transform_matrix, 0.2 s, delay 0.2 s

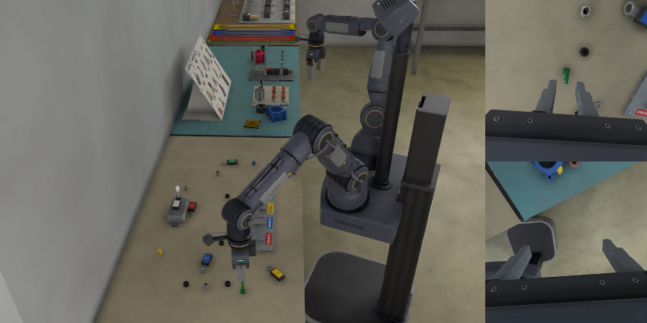R 377 -388 246, 0 0 -100, 0 -100 0, 110. L 236 677 88, 0 0 -100, 46 -89 0, 29. Base. Camera -231 1576 1177, 37 -74 -57, -90 -43 -3
right matrix: 1.000 -0.002 -0.002 0.377 -0.002 -1.000 -0.001 -0.388 -0.002 0.001 -1.000 0.246; gripper: 0.110
left matrix: 0.887 0.462 -0.002 0.236 0.462 -0.887 -0.005 0.677 -0.004 0.003 -1.000 0.088; gripper: 0.029
base: 0.000 0.000 0.000

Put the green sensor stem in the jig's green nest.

right matrix: 1.000 -0.002 -0.001 0.377 -0.002 -1.000 -0.001 -0.388 -0.001 0.001 -1.000 0.246
left matrix: 0.887 0.462 -0.003 0.234 0.462 -0.887 -0.001 0.675 -0.003 0.000 -1.000 0.076
